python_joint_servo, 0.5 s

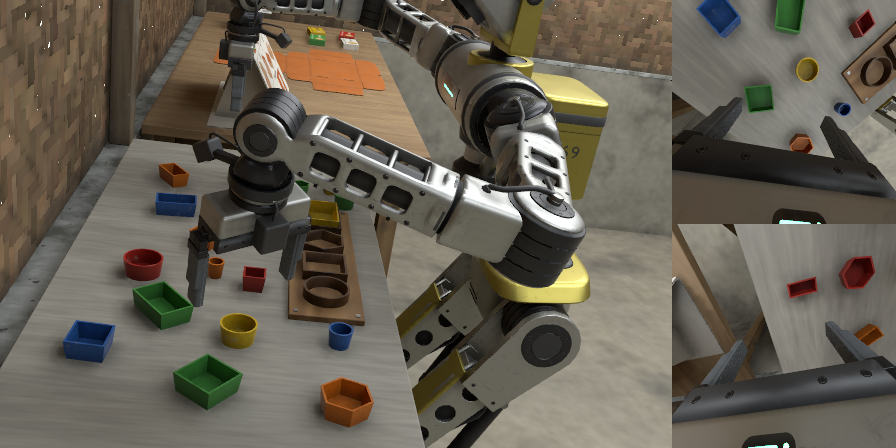R joints 109 64 -107 90 -82 91 -155, 461 -378 132, 0 0 -100, 0 100 0, 110. L joints 63 80 -50 95 -81 98 -41, 405 424 141, 5 -23 -97, -83 -55 8, 110. Torso joints 338. Base. Camera 399 1233 581, -10 -91 -40, -99 5 14
right.servo_j([1.904, 1.118, -1.859, 1.576, -1.430, 1.584, -2.700])
right.gripper.move(0.110)
left.servo_j([1.107, 1.391, -0.865, 1.650, -1.421, 1.717, -0.716])
left.gripper.move(0.110)
torso.move(0.338)
base.move(0.000, 0.000, 0.000)

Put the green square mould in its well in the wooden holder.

right.servo_j([1.915, 1.116, -1.867, 1.575, -1.425, 1.586, -2.701])
left.servo_j([1.733, 1.327, -1.625, 1.579, -1.449, 1.642, -0.535])
torso.move(0.336)
